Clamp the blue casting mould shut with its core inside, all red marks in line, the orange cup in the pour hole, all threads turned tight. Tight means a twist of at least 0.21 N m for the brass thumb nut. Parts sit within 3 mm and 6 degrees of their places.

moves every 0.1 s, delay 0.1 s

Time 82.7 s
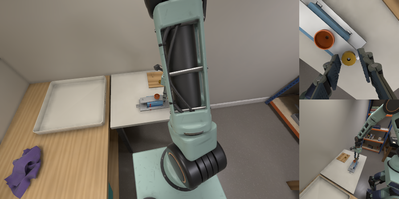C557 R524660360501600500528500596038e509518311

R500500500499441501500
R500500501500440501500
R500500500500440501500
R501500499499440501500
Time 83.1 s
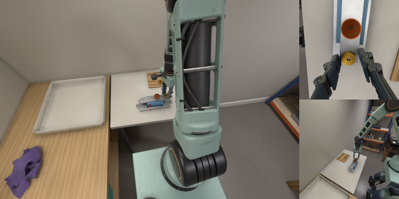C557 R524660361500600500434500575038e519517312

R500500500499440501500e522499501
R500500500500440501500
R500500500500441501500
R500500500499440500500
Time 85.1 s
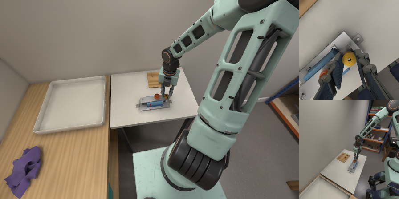C557 R523659360500600500595500470025e554522313

R501500499500505500500
R501500499500526500500
R501500499501548500500
R501501499501558499500
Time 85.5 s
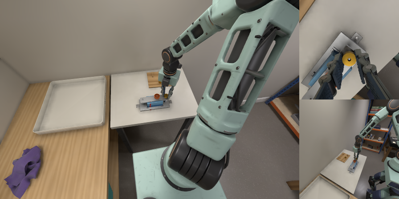C557 R523659360500600499585500447025e553521313

R501501499501561499500
R500501500501561499500
R500501500501561498500
R500501500501561498500
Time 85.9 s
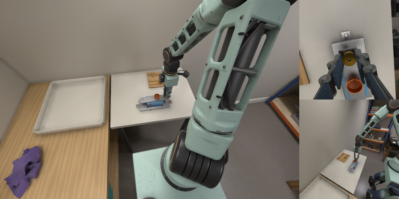C557 R523659360499600499512499401025e545518312

R500501500501561498500
R500501501501560499500
R500501501501560498500
R500501501501560498500
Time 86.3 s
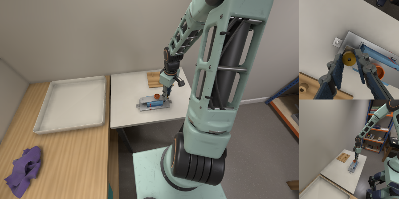C557 R524659360499600499423499437025e534517312

R500501501502561498500
R500501502502560498500
R500501502501560498500
R501501502501560498500
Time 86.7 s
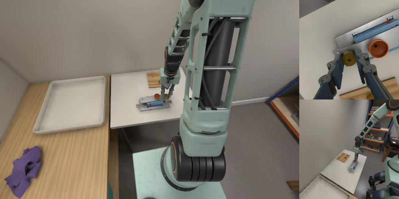C557 R524660360499600499402499521025e527516312

R501501502501561498500
R501501502500560498500
R501501501500560498500
R501501501500561498500
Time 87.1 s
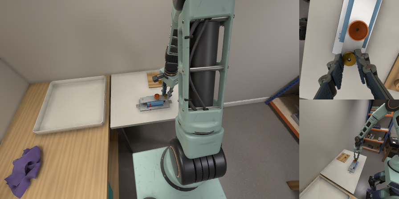C557 R524660360499600500446500584025e521516312

R501501501500561498500
R501501501499560498500
R501501500499560498500
R501501500500560499500
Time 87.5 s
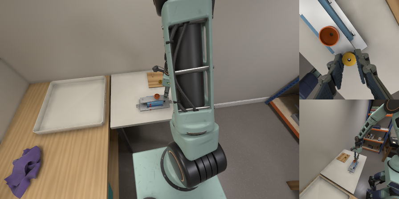C557 R524660360499600500543501590025e510518311

R501501499500560499500
R501501499499560499500
R501501499499561499500
R501501499499560499500
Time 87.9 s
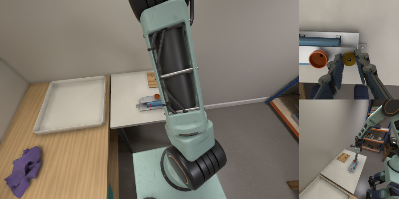C557 R525660360499600500597501523025e501521311

R501501498499556499500
R500501498499536499500
hold
R500501499
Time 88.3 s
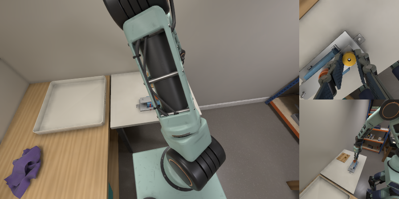C557 R525660360499600501595501469025e495523311

hold
R500501499499499499513
hold
hold
R500500500499500500500
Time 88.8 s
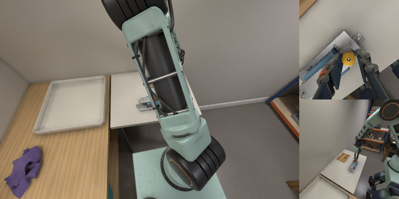C557 R525660360500600500595500469038e494524311

R500500500499496500500
R500500500500475500500
R500500500500453500500
R500500501500442501500
